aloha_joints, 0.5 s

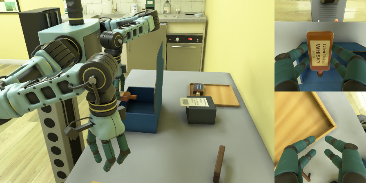R joints 130 104 -111 105 85 -110 -138, 334 -529 169, 0 0 -100, -77 64 0, 20, tips 19 -18 131, 19 18 131, -19 18 131, -19 -18 131. L joints 102 -5 -90 111 100 -85 25, 232 -103 133, 0 1 -100, 0 100 1, 49, tips 19 32 130, 19 -33 131, -19 -33 131, -19 32 131. Torso joints 635. Base. Camera 492 -935 549, -18 88 -43, 98 18 -3
[1.775, -0.087, -1.579, 1.939, 1.749, -1.479, 0.445, 0.44, 0.019, 0.032, 0.130, 0.019, -0.033, 0.131, -0.019, -0.033, 0.131, -0.019, 0.032, 0.131, 2.272, 1.819, -1.935, 1.836, 1.492, -1.919, -2.414, 0.18, 0.019, -0.018, 0.131, 0.019, 0.018, 0.131, -0.019, 0.018, 0.131, -0.019, -0.018, 0.131, 0.635, 0.000, 0.000, 0.000]

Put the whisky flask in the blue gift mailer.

[1.742, -0.033, -1.614, 1.824, 1.721, -1.486, 0.274, 0.31, 0.019, 0.006, 0.122, 0.019, 0.007, 0.114, -0.019, 0.007, 0.114, -0.019, -0.007, 0.115, 2.271, 1.818, -1.936, 1.835, 1.492, -1.918, -2.415, 0.18, 0.019, -0.017, 0.131, 0.019, 0.018, 0.131, -0.019, 0.018, 0.131, -0.019, -0.018, 0.131, 0.635, 0.000, 0.000, 0.000]
